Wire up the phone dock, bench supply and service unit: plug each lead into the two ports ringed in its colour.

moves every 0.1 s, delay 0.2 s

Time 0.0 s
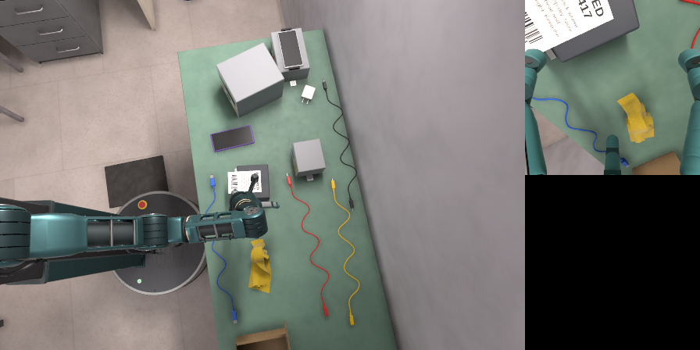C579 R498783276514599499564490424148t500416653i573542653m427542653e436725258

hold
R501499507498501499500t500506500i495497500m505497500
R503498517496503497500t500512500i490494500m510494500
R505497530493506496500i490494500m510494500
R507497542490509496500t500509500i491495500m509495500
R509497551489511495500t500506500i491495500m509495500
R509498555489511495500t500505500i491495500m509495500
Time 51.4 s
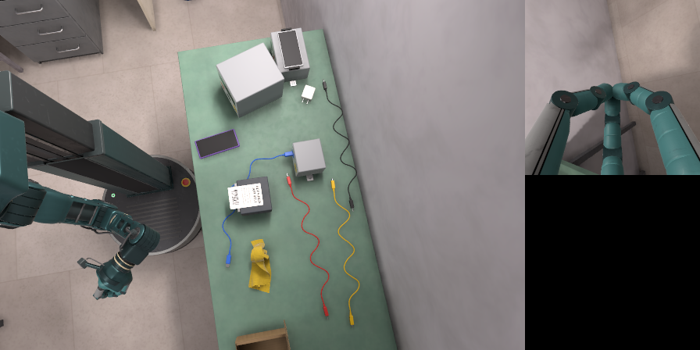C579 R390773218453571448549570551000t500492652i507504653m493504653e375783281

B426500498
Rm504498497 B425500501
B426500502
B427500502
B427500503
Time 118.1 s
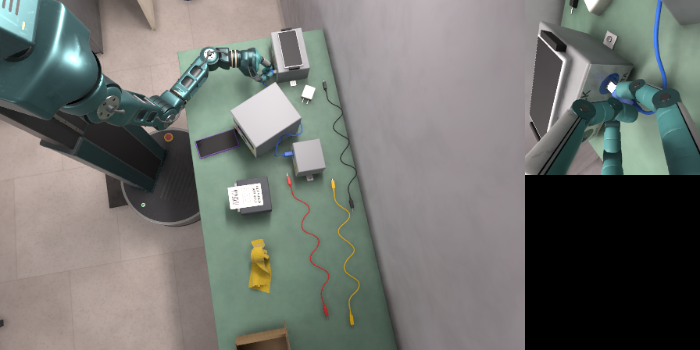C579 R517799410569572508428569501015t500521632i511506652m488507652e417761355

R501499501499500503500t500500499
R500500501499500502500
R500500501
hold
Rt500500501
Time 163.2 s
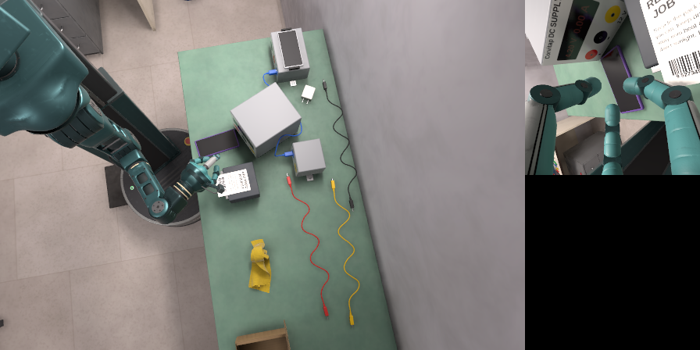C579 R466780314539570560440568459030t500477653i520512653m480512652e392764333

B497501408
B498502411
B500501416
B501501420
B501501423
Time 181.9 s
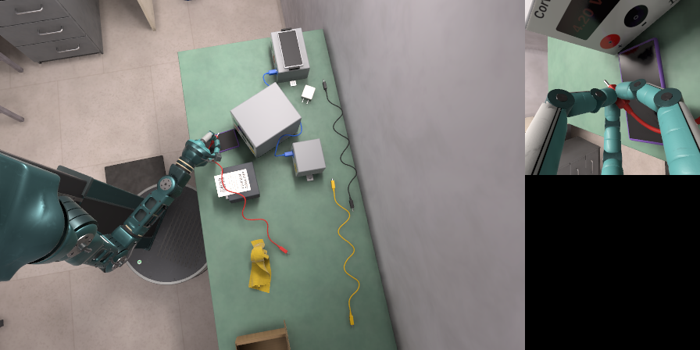C579 R466794341545564563463577448002t500497646i511506650m490506650e392762244

R508511508501517498500i465487471m535487470
R506510507500515499500i465487472m535487471
R505508505500512500500i465487471m535487471
R503505504500508500500t500504498i464486469m536486468
R502502502499504500500i464486469m536486468
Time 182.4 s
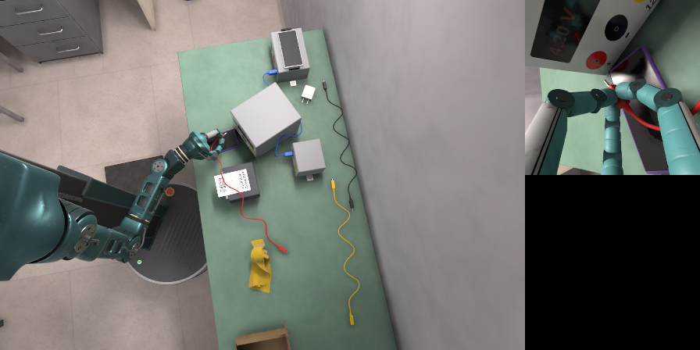C579 R470800345563562547451578462002t500497646i511506650m490506650e401764250

Ri464486469m536486469
Ri464486469m536486469
Ri464486469m536486469
Rt500503498i465486470m536487470
R503500502500501500500i465487470m535487470
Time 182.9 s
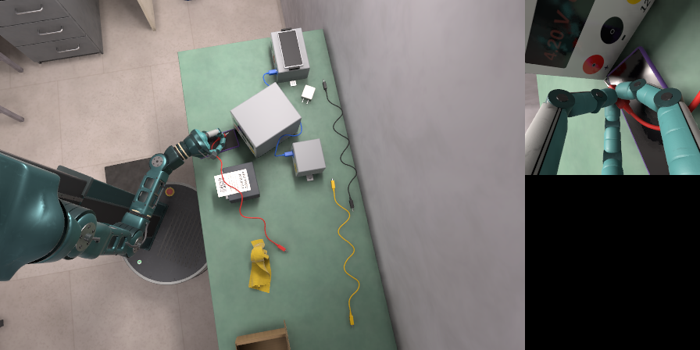C579 R471801346565562543449578464002t500497646i511506650m490506650e403764254

R508500505500502501500i465487470m535487470
R510500508500502502500i465486470m536487470
R510500508500502502500t500504498i464486469m537486468
R509500507t500505497i464486468m537486467
R508500505i464486468m537486468
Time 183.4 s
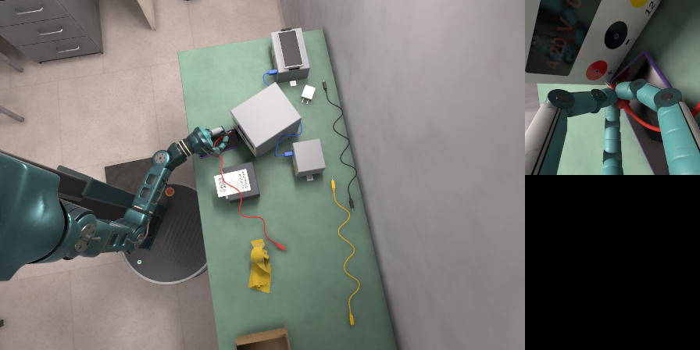C579 R474801348565563542447577465002t500497646i511506650m490506650e404764257

R505499503i464486468m536486468
Ri464486469m536486469
Ri464486468m536486468
R500500500i464486468m536486468
Ri464486468m537486468
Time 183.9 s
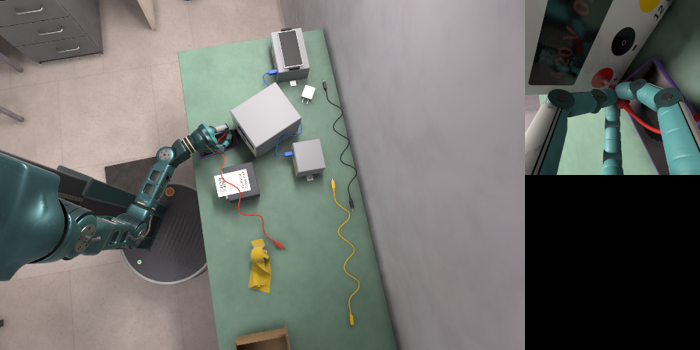C579 R477801350565564541446577466002t500497646i511506650m490506650e405764260

Ri463486468m537486468
Ri463486468m537486468
R501500501i463486468m537486468
R502501502i463486468m537486468
R503501503i463486468m537486468
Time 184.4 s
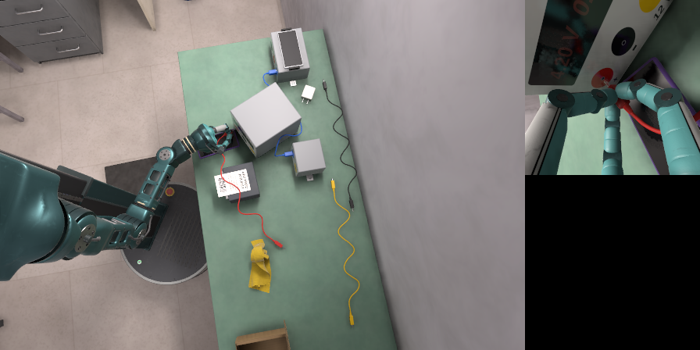C579 R477801350565564541446577466002t500497646i511506650m490506650e405764260

R504500503i463486468m537486468
R504500503i463486468m537486468
R503500502i464486468m537486468
R503499501t500504498i464486469m537486469
Ri464486469m536486469
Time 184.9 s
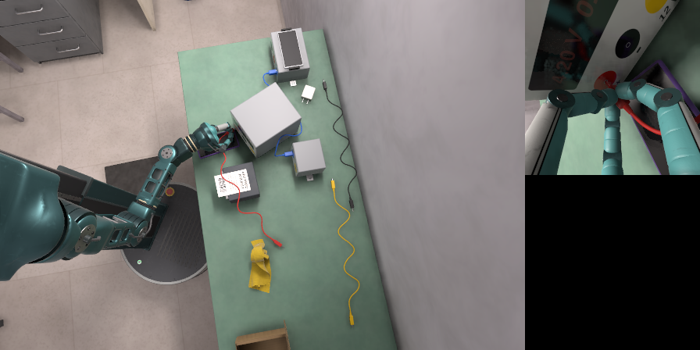C579 R478801351565564541446577466001t500498646i511506650m490506650e406764262

R501500500501501500500i464486469m536486469
R501500500t500503498i464487470m536487470
Ri465487470m536487470
Ri462485466m538485466
R501499500t500512491i456480451m544480451
R502499501t500513490i456480449m544480449
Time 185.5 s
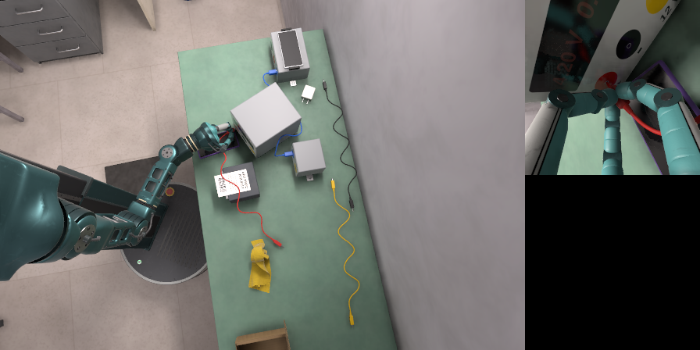C579 R479801351565564541446577466001t500498646i511506650m490506650e406764262

Ri456480449m544480449
R501500502t500512492i456480449m544480450
R502501502t500511493i456480451m544481452
R503501501i456480450m544481451
R503501501t500510493i456480449m544480449
R503500501i456480448m545480448
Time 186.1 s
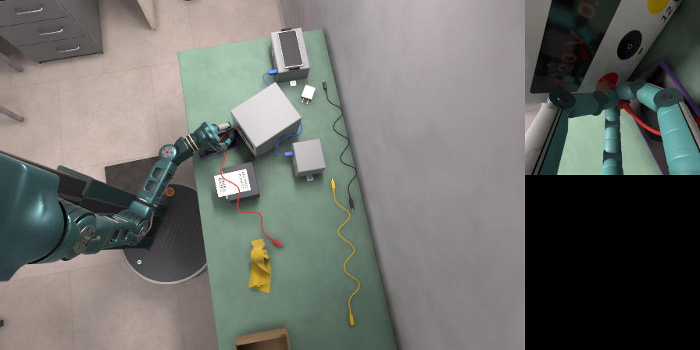C579 R479801352565564541446577467000t500500644i511506650m490506650e406764263

R504500501i456480449m544480449
R504500502t500510494i456480450m544481451
Ri456480450m544481451
Ri456480449m544480449
Ri455480448m545480448
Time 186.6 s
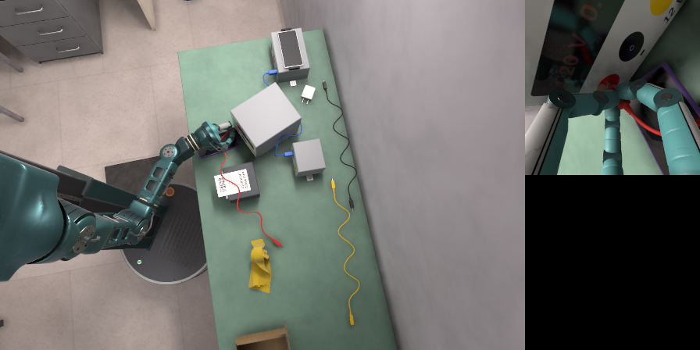C579 R480801352565564541446577466000t500500644i511506650m490506650e407764263

Rt500509494i455480448m545480448
Ri458479453m542479453
R502501501t500504498i477490484m523490484
R501501501t500499500i500500501m501500500
Ri501500500m499500500
R501500500t500498500i501501500m499501500
Rt500497500i501500499m499501499
Rt500496501i502501500m498501500
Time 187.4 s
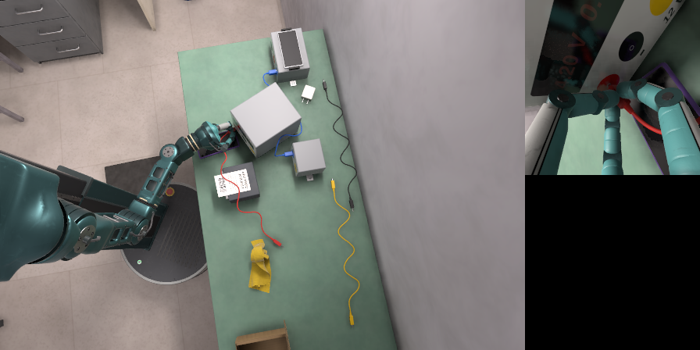C579 R480801352565564541446577467003t500499644i513507651m488507651e407764263

R498502500501500499500t500496501i503501500m497502500
R494503498502500497500i502501500
R491504497503500496500m499501500
R491504496503499495500
R491505497503499495500
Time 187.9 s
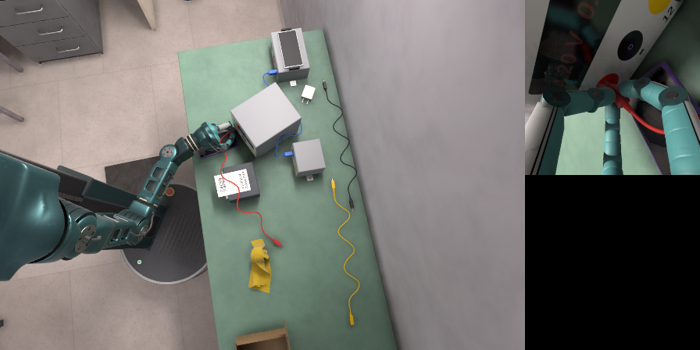C579 R479802352566562542447579468011t500494645i516509651m485509651e406764263

R492504497503499496500
R495503498t500502499i499499499
R497502499500500499500
Rt500503498i498499499
R500501500i498499499
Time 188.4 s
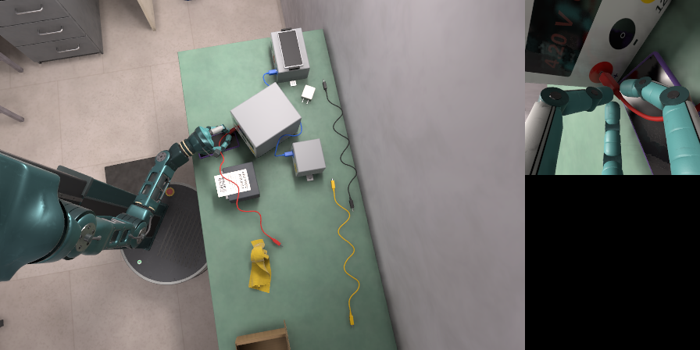C579 R475803350570554546454584471013t500492646i516509651m484509651e405764260

Rt500503498
R501500499t500488507i504502502m501499502
R501499498t500487507
R501498498m502499501
Rm504498500
Rm505497500
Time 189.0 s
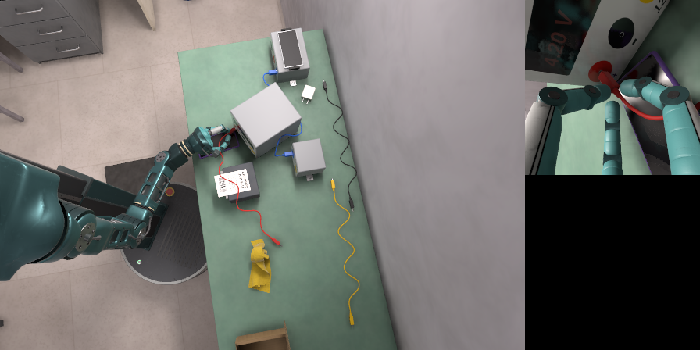C579 R475803350571554546454584471018t500485650i517510651m485509652e405764260

hold
Rm504497500
Rm505497499
Rm505497499
Rm505497500
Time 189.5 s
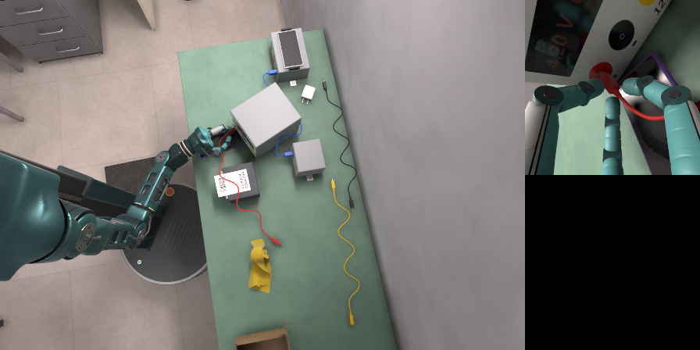C579 R475803350571554545454584471019t500480652i519511652m490506653e405764260

Rm502499500
Rt500506498i493496497m506496496
hold
Rm506497496
Rt500503499i496497499m505497497
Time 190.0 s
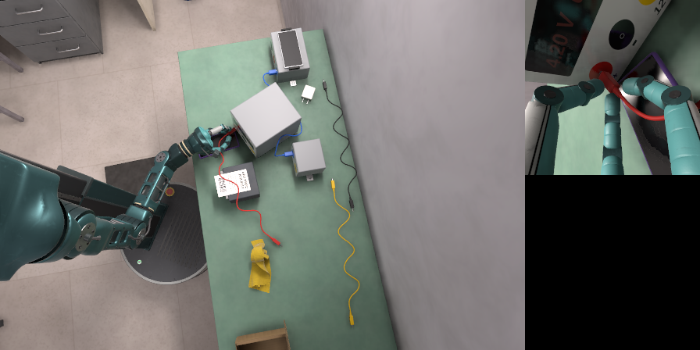C579 R475803350571554545454584471014t500481652i518511652m495503652e405764260

Rt500503499i495497498m506496496
Rt500503499i494496498m507496496
Rt500504499i492496497m509495495
R501500500t500505498i491495496m510494494
R503500502t500506497i490494495m511494493
R505500504t500507497i489494494m512493492
R506500505t500507497i488493494m513493492
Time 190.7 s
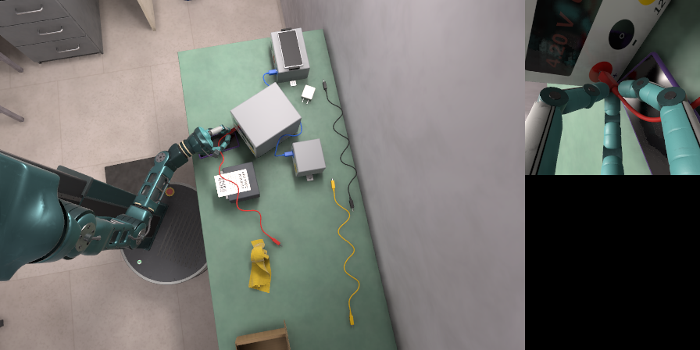C579 R475803350571554546454584471005t500487651i514508651m497502651e405764260

R507500506t500508496i487493493m514492491
R509500506t500508496i486492493m515491490
R509500506t500509496i485491492
R507499505t500510495i484491491m517490488
hold
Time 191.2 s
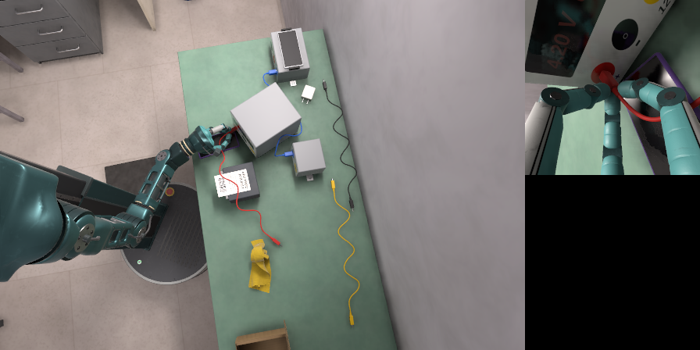C579 R476803351570555546454584470004t500488650i514508650m497502650e406764261

R506499505t500511494i482490489m518489486
R506500505
Rt500512493i480489488m520488485
R507500504t500513493i479488487m521488484
R508500503t500514492m522487483
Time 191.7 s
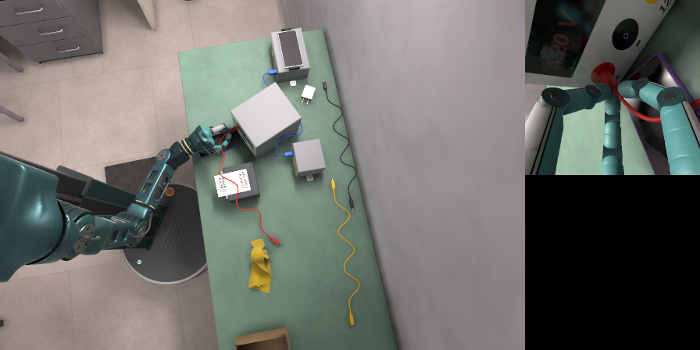C579 R476803351570555545454584470003t500489650i514508650m497501650e406764262

R508499503i478487486m523487482
R507499504
hold
hold
R508500506
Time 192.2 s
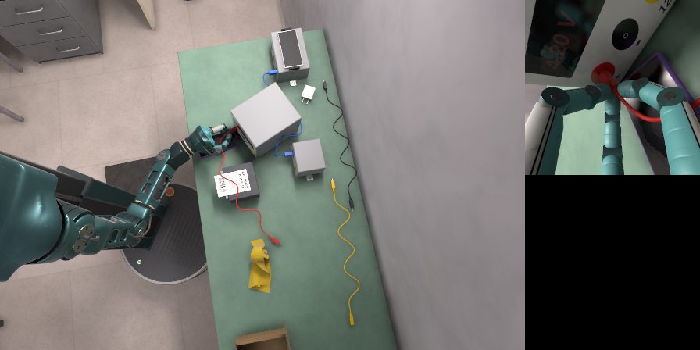C579 R476803351570555546454584470003t500489649i514508650m498501650e406764262

R509501508
hold
R509500508
R508501507
hold
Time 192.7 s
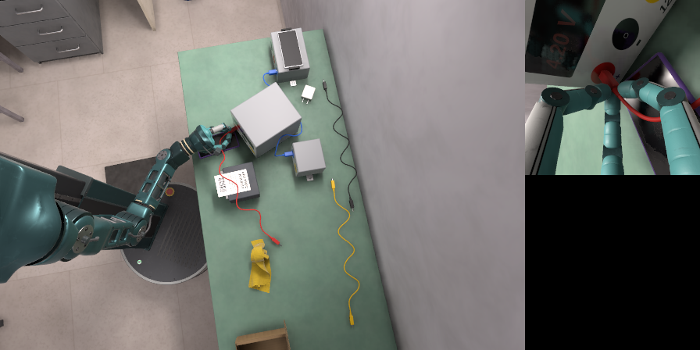C579 R476803352570554545454584471003t500489649i514508650m498501650e406764263

R506502505
R506503503
R506502502
R505501501
hold
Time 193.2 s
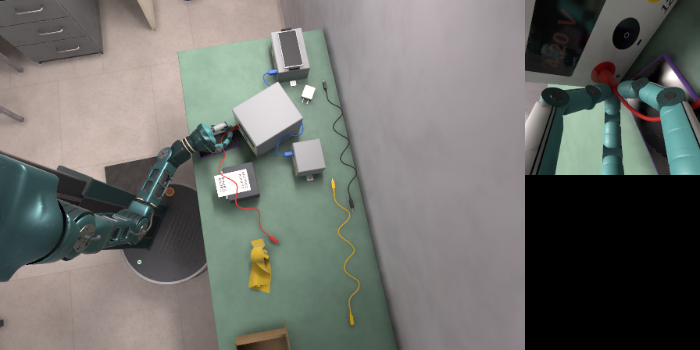C579 R477803353571554546454584471003t500489650i513508650m498501650e406764264

R503501501
R502501501
hold
hold
hold
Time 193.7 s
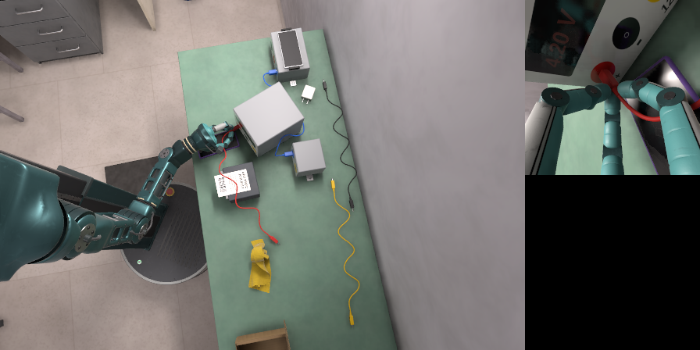C579 R478803353571554546454584471002t500489650i513508650m498501650e407764264

R501501500
R499501499
R497501498
hold
Rt500515492i477487485m522487481
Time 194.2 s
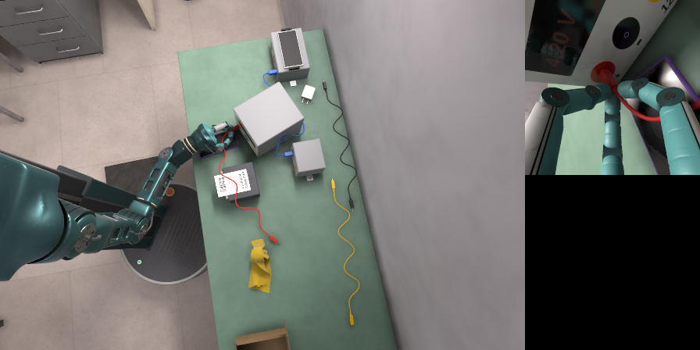C579 R478803353571554546454584471002t500489650i513508651m498501650e406764264

hold
hold
R499501499t500512493i479488486m519489484
R501501500t500503498i489494494m506497494
Rt500492502i501501500m489506500
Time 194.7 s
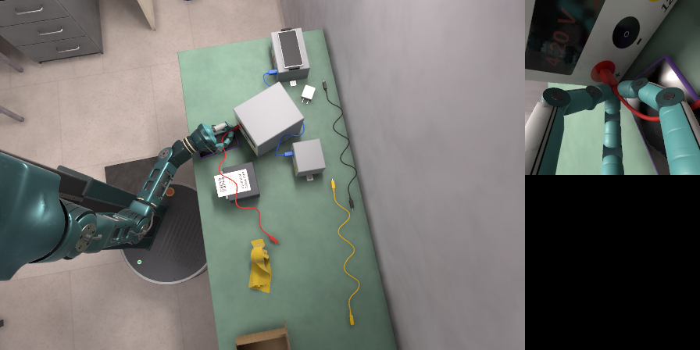C579 R478803353571554546455584471002t500490650i513508651m498501651e406764263

Rt500489503i505503502m483510502
Rt500488503i506504501m482511502
Ri506504502m488507503
R498498499t500498501m496502501
R496496497t500501500
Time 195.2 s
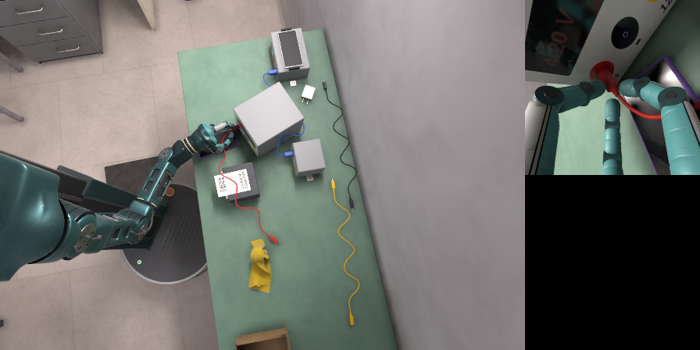C579 R478803353571554545454584471021t500480652i517510652m485509651e406764264

R494493495
R492490494
R489488493i499500500
R487487492i499499499
R488487492
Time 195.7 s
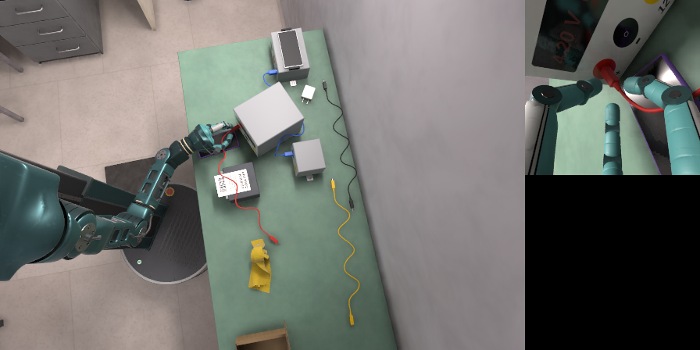C579 R475801351571554545454584471028t500478653i520512653m481511652e405764261

R490489493
R495494496
R498498499
hold
hold
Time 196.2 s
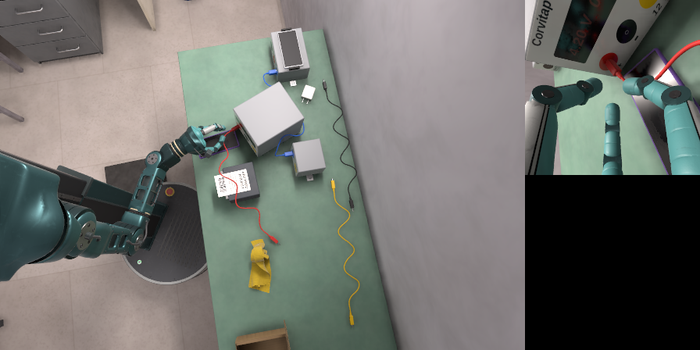C579 R470795348571554545454584471027t500478653i519511652m481511652e403764254

R503495500499502497500t500498500i501501500m499501500
R507488499497503494500
R513480497494501491500t500499500
R520475494491497490500
R526475488490492491500
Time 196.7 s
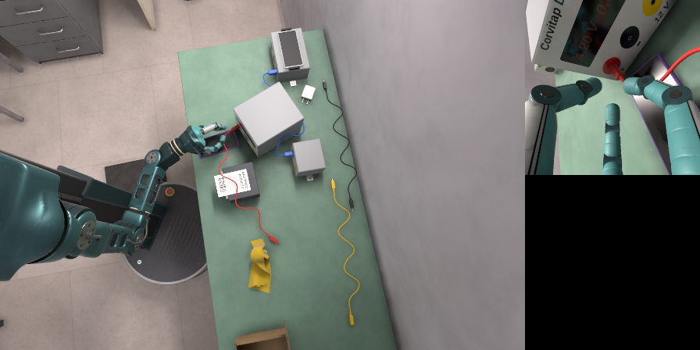C579 R471792348574552543457585470029t500477653i520511652m480511652e404764255

R529476480491488493500
R529479469491485496500
R527481461491485499500
R524484456492488500500
R523488454493492501500
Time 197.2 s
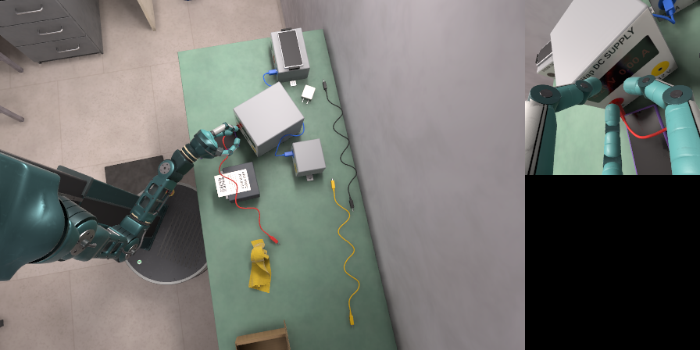C579 R485780339574550546475583450030t500477653i520512652m480512653e398764250

R524492454493496502500
R526494454492499502500
R528498454491502501500
R530500456489504500500
R531503458486505500500
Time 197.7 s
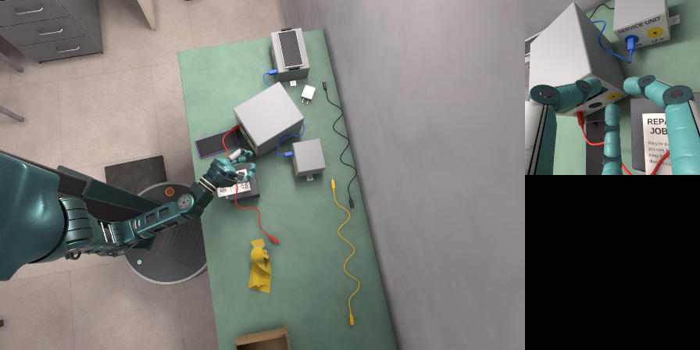C579 R497774314566558548481575436030t500477653i520512652m480512653e393764255

R530505461484506500500
R525507467482505500500
R520508473481504499500
R514509477481502500500
R510511480481501501500
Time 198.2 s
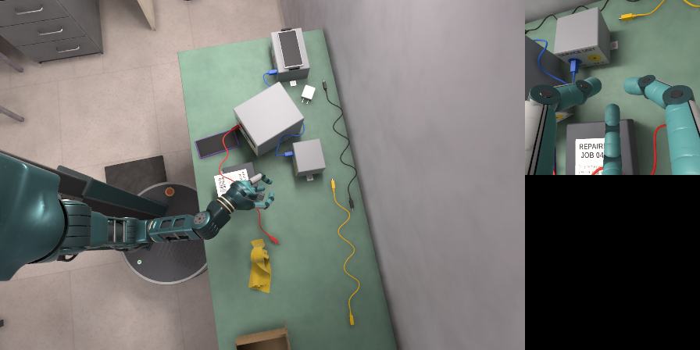C579 R512776291569568526475556421030t500477653i520512652m480512653e404764259

R507512482481501501500
R503513483481501502500
R500512483481500502500
R498513483482500503500
R496514482482500504500
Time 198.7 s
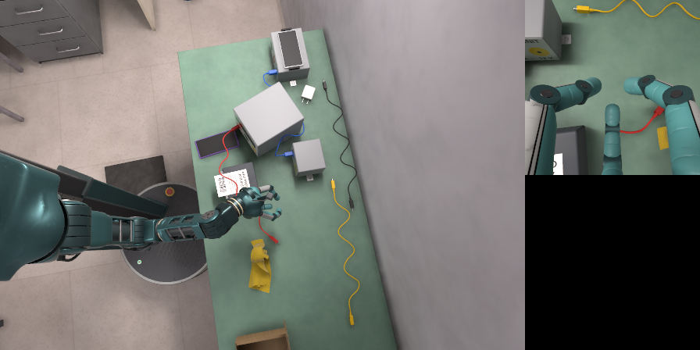C579 R517782279568574499472525407030t500477653i520512652m480512653e410764259

R495515481482500505500
R493516480482501505500
R492518479482501505500
R492519479483501506500
R492520480486501506500
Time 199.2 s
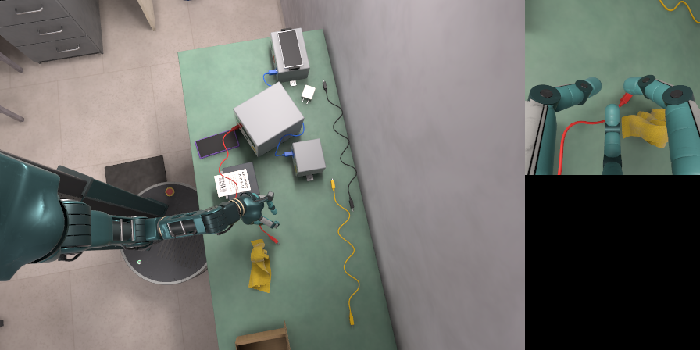C579 R514790269562574474471490405030t500477653i520512652m480512653e411764259

R495519483489502504500
R497517487493502503500
R499509493
R500503497499501500500
hold
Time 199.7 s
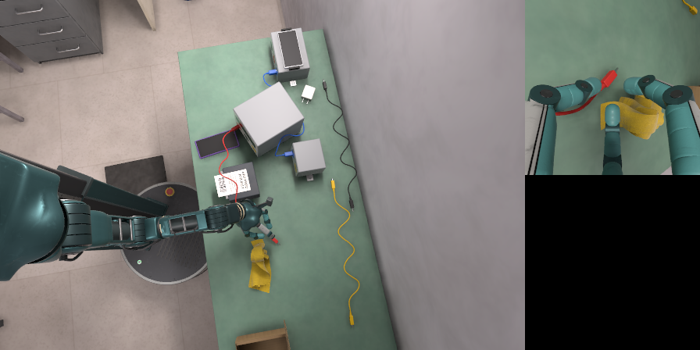C579 R511800258554571455471466411030t500477653i520512652m480512653e410764259

hold
R504502497500503501500
R509505493500505501500
R512507491500507500500
R512508492500507500500
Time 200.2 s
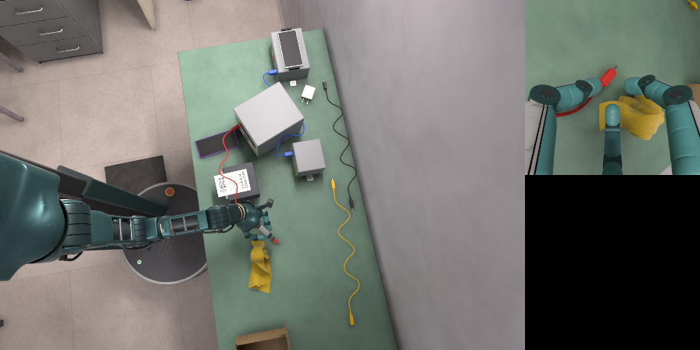C579 R511801257553571453469465412030t500477653i520512652m480512653e411764260

R508509495500505500500
R504509497
R501510499500501500500
R500510500
R500509500
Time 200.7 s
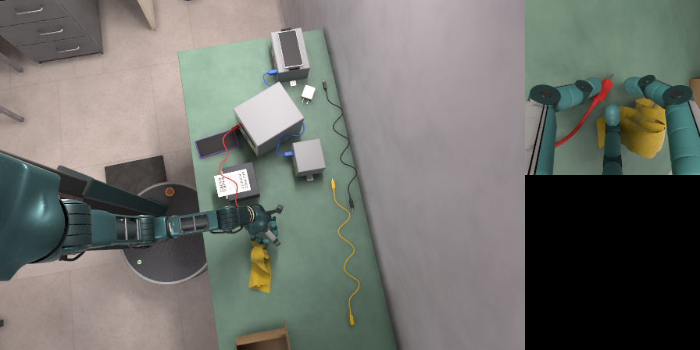C579 R516806253548571448461465415030t500477653i520512652m480512653e416764260

R500509500
hold
R498507499
Rt500497501
hold
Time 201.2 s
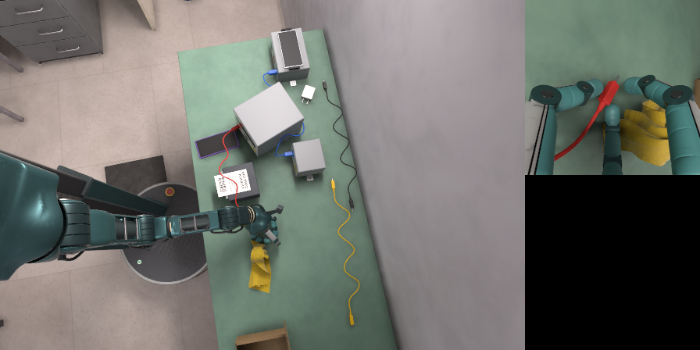C579 R516809254549570448460465415027t500479651i520512652m481511652e416763260

Rt500500501i498499500m501499501
Rt500503501i493496500m506497501
R498507498i496498500m503498500
Rt500514494i480489489m519489489
R497506497t500528483i464479471m535480471
Rt500535472i458476455m542476455
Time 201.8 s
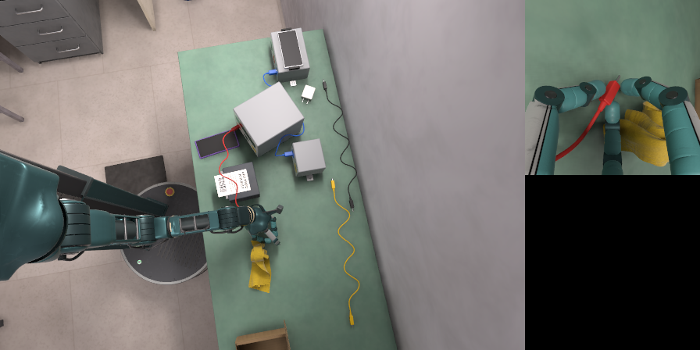C579 R516809254549570448460465415018t500483651i516509652m485509652e416764260

Rt500534474i466480463m540477457
Ri468481466m539478459
Ri475486476
Rt500532476i498499505m538478462
Rt500533476i510506519m539478461
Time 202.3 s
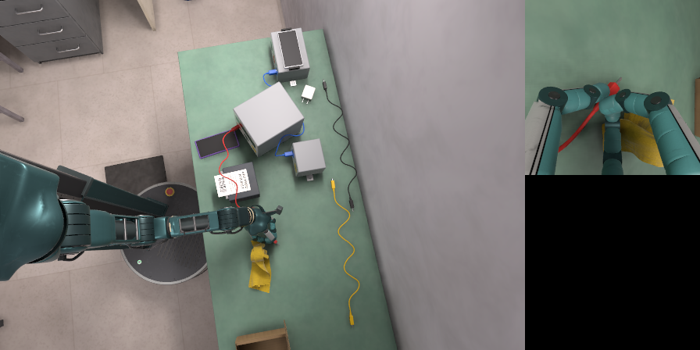C579 R516810253548571448460465415012t500487649i484491626m490506649e415764260

Rt500535474i508504514m540477458
Rt500535475i503502505m539477460
R500503499t500532479i504502507m537479467
R500498499t500529483i508504511m533481474
R500491499t500525487i511507515m528484481
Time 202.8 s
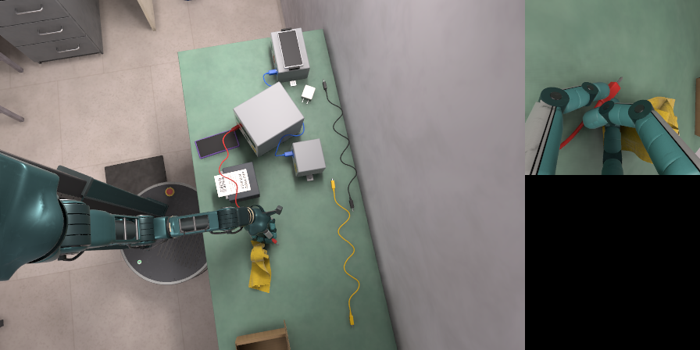C579 R515810253548571448460465415016t500487651i479488626m490506650e415764260

R500485500t500521490i514508516m524486487
R500482501t500517493i516509516m518490492
R500484501t500511496i518510515m511494497
R500487500t500511496i516509513m509495497
R500493500
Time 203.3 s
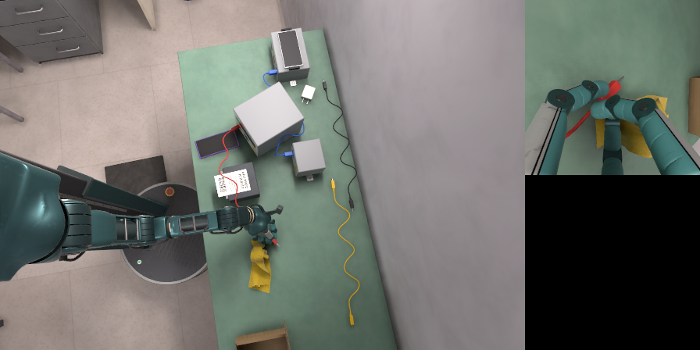C579 R515804253548571448460465415011t500486655i487492638m490506653e416764260

hold
hold
R505504503499501500500t500509496m510494495
R510509507499502499500i506504504m509495496
R512512508500503499500
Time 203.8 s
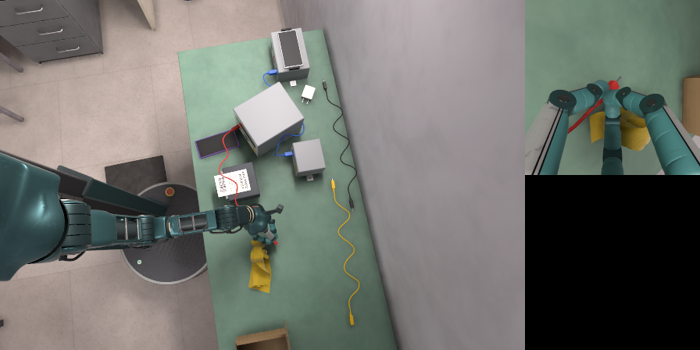C579 R515801253547571448460465415003t500487655i498499647m488507655e416764260

R510514506t500508497
R505513503500501500500m509495496
R501511500i502501501
R499506500t500507497m509495496
R499503500
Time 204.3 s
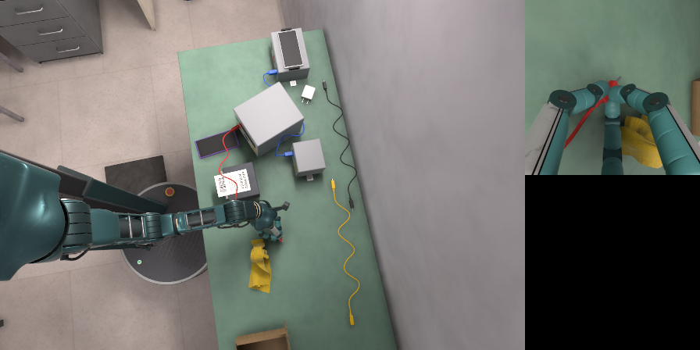C579 R520807256546570446457464417004t500487655i503502651m487507656e421763262

hold
hold
Rt500505498m507497497
Rt500502499m502499499
Rt500499500m499500500
